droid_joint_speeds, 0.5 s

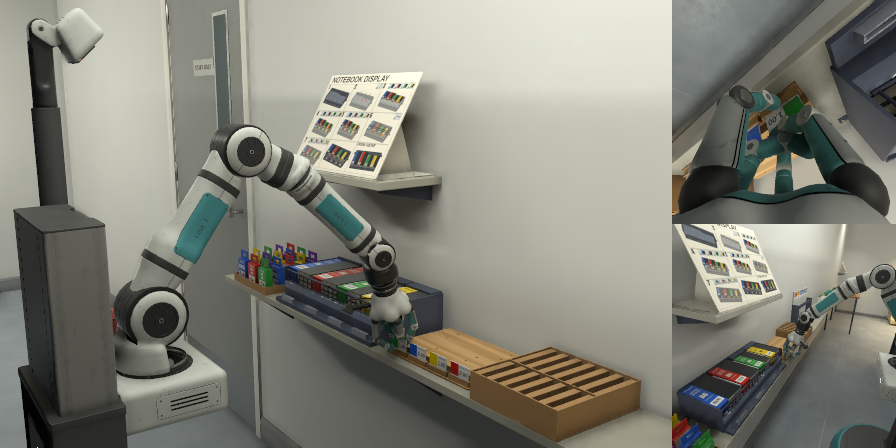R joints 2 27 106 14 28 -12, 661 9 36, 33 10 -94, 95 -3 32, 17, tips 0 -21 144, -14 4 118, 9 12 147, -9 12 147, 20 7 92. Torso joints 559. Base. Camera -347 -1274 637, 54 82 -19, 84 -55 -2

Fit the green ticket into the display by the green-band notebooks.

[0.00, 0.00, 0.00, 0.00, 0.00, 0.00, 0.94, 0.000, 0.010, 0.003, 0.000, 0.000, 0.000, -0.004, -0.005, 0.001, 0.003, -0.005, 0.001, 0.000, 0.000, 0.000, 0.000, 0.000, 0.000, 0.000]
